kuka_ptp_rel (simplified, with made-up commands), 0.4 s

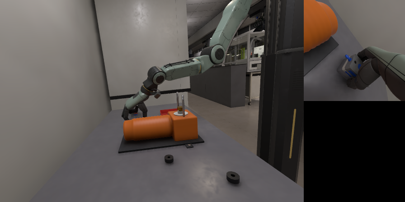R joints -35 29 55 -29 -54 22, 670 321 28, 9 -27 -96, 95 32 0, 55, tips 20 20 149, 31 94 150, 8 95 150, -14 48 79. Torso joints 771. Camera 391 964 260, 27 -94 -19, -96 -26 -10

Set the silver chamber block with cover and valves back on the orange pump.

PTP_REL {A1 -0.01, A2 -0.04, A3 0.08, A4 0.00, A5 -0.03, A6 -0.01}
GRIP(37.3)
SET_thumb({thumb_x 2.8, thumb_y 24.2, thumb_z -7.3})
SET_index({index_x -1.3, index_y -13.7, index_z -2.5})
SET_middle({middle_x -0.9, middle_y -13.5, middle_z -4.5})
SET_ring({ring_x 0.0, ring_y -0.1, ring_z -4.6})
